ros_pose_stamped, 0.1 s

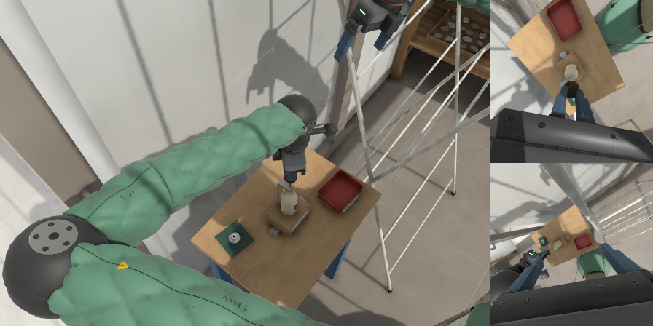R 662 -179 457, 14 22 -97, -14 -96 -24, 110. L 626 49 244, 0 0 -100, -80 61 0, 17. Camera 266 428 1100, 45 -31 -84, -64 -77 -6
right_pose: {position: {x: 0.6624, y: -0.1795, z: 0.4575}, orientation: {x: -0.988, y: 0.078, z: -0.061, w: 0.115}}
right_gripper: {position: 0.1100}
left_pose: {position: {x: 0.6261, y: 0.0493, z: 0.2445}, orientation: {x: 0.444, y: -0.896, z: 0.000, w: 0.001}}
left_gripper: {position: 0.0167}

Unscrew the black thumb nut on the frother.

right_pose: {position: {x: 0.6624, y: -0.1796, z: 0.4574}, orientation: {x: -0.988, y: 0.077, z: -0.061, w: 0.115}}
left_pose: {position: {x: 0.6254, y: 0.0498, z: 0.2452}, orientation: {x: 0.657, y: -0.754, z: 0.000, w: 0.001}}
left_gripper: {position: 0.0000}
